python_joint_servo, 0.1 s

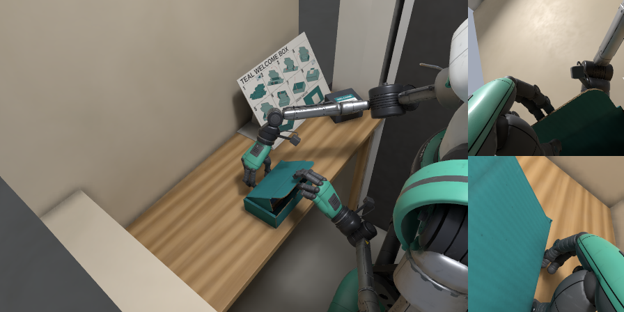R joints 51 18 -54 64 73 -62 -48, 541 -19 49, -2 0 -100, 26 97 -1, 43, tips 18 19 124, 24 77 126, 6 77 126, -10 40 66, -21 39 60. L joints 9 26 -72 97 -111 -74 118, 386 -2 140, 98 -12 -16, -16 1 -99, 32, tips 15 -24 124, 24 -71 125, 6 -71 125, -10 -41 61, -22 -40 55. Torso joints 331. Base. Camera 108 590 910, 47 -54 -70, -82 -55 -13
right.servo_j([0.888, 0.309, -0.943, 1.113, 1.277, -1.083, -0.841])
right.gripper.move(0.043)
right.move_thumb(0.018, 0.019, 0.124)
right.move_index(0.024, 0.077, 0.126)
right.move_middle(0.006, 0.077, 0.126)
right.move_ring(-0.010, 0.040, 0.066)
right.move_little(-0.021, 0.039, 0.060)
left.servo_j([0.159, 0.453, -1.252, 1.698, -1.933, -1.297, 2.051])
left.gripper.move(0.032)
left.move_thumb(0.015, -0.024, 0.124)
left.move_index(0.024, -0.071, 0.125)
left.move_middle(0.006, -0.071, 0.125)
left.move_ring(-0.010, -0.041, 0.061)
left.move_little(-0.022, -0.040, 0.055)
torso.move(0.331)
base.move(0.000, 0.000, 0.000)

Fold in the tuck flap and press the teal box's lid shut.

right.servo_j([0.887, 0.309, -0.942, 1.114, 1.277, -1.082, -0.840])
right.gripper.move(0.044)
right.move_thumb(0.016, 0.018, 0.125)
right.move_index(0.024, 0.077, 0.125)
right.move_ring(-0.010, 0.040, 0.065)
right.move_little(-0.021, 0.039, 0.059)
left.gripper.move(0.036)
left.move_thumb(0.015, -0.021, 0.124)
left.move_index(0.024, -0.072, 0.125)
left.move_middle(0.006, -0.073, 0.125)
left.move_ring(-0.010, -0.041, 0.063)
left.move_little(-0.022, -0.040, 0.057)
